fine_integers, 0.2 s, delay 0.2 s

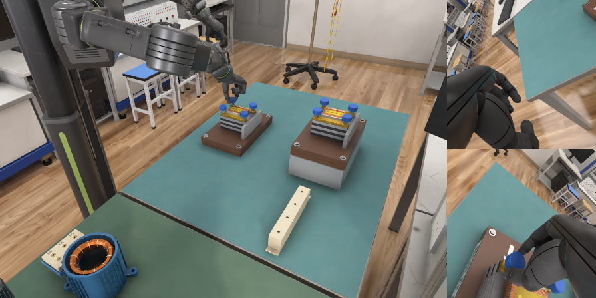R 475 -83 110, 0 0 -100, 77 64 0, 10, tips 15 24 105, 12 55 106, 6 37 59, -8 34 54, -18 34 49. L 453 289 181, 0 0 -100, -93 38 0, 16, tips 14 -20 90, 14 -59 92, 5 -36 62, -8 -34 55, -18 -33 50. Base. Camera 354 -1074 617, 7 81 -58, 99 -11 -3
47543,-8251,10981,13322,28437,60,954,1547,2377,10461,1241,5515,10555,556,3666,5908,-809,3371,5424,-1816,3360,4874,45347,28883,18126,-17525,26052,-53,1572,1375,-1952,9014,1399,-5945,9174,550,-3622,6203,-796,-3392,5528,-1821,-3319,4977,0,0,0

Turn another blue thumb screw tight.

47485,-8186,11040,13329,28437,57,1689,909,1977,10409,1789,5910,10567,553,3663,5870,-810,3370,5343,-1803,3360,4883,45328,28914,18125,-17525,26050,-62,1538,1383,-1945,9014,1353,-5883,9169,551,-3622,6212,-796,-3393,5539,-1791,-3314,4925,-4,0,2
